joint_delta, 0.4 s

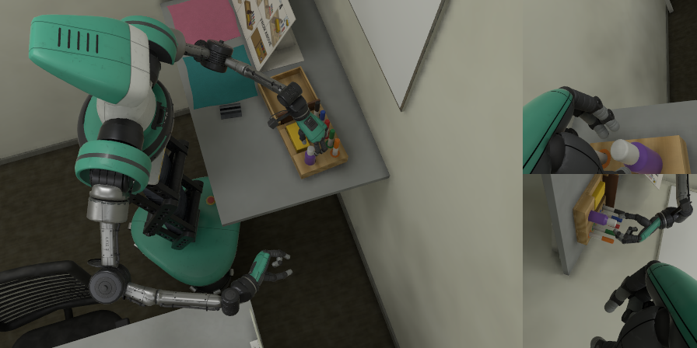R joints -7 62 2 94 130 -52 -152, 491 -347 208, 88 22 -43, -23 97 2, 17, tips 15 24 124, 15 69 126, 6 44 74, -10 40 66, -21 39 59. L joints 35 26 -37 95 41 -69 2, 531 76 153, 2 -2 -100, -81 59 -3, 40, tips 15 -19 124, 24 -74 126, 6 -74 126, -9 -40 64, -21 -38 58. Torso joints 448. Base. Camera 523 -734 1761, -8 39 -92, 99 11 -4

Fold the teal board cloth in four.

R500500500500500500500499t500500500i500500500m500499500r500500500l500499499 L457558533612506480533499t500499500i500500500m500500500r500500502l500499501
